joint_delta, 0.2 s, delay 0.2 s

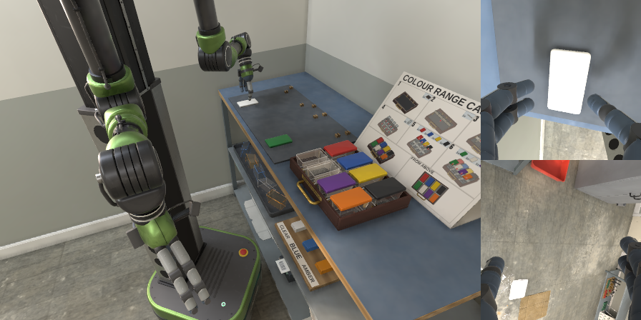R joints 47 -23 126 -2 -109 -13, 294 -426 174, 46 -31 -83, 69 -46 56, 126, tips 0 -75 146, 12 74 147, -12 74 147. L joints 95 3 86 17 -113 36, 67 593 66, -11 14 -98, 59 -78 -18, 60, tips 0 39 146, 12 -38 147, -12 -38 147. Torso joints 816. Base. Camera 513 -628 643, -31 73 -60, 94 33 -9

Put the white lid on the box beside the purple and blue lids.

Ri500500500m500500500 L520552366522514468501t500500500i500500500m500500500
